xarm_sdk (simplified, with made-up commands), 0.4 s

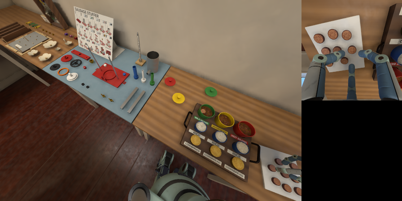R 284 -307 75, -1 0 -100, 51 86 0, 40, tips 0 -28 146, 24 14 147, -24 14 147. Base. Camera 33 242 613, 42 24 -88, 50 -87 0
arm.set_servo_cartesian([284.0, -306.8, 75.0, -180.0, -0.6, 149.3])
arm.set_gripper_position(238)
arm.move_thumb(0.0, -27.9, 146.5)
arm.move_index(24.0, 14.0, 146.8)
arm.move_middle(-24.4, 14.0, 146.7)
base.move(0.0, 0.0, 0.0)

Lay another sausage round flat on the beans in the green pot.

arm.set_servo_cartesian([283.7, -305.8, 51.1, -180.4, -0.3, 149.3])
arm.set_gripper_position(240)
arm.move_thumb(0.0, -27.8, 146.4)
arm.move_index(24.1, 14.2, 146.8)
arm.move_middle(-24.5, 14.0, 146.7)
base.move(-0.1, -0.1, 0.0)
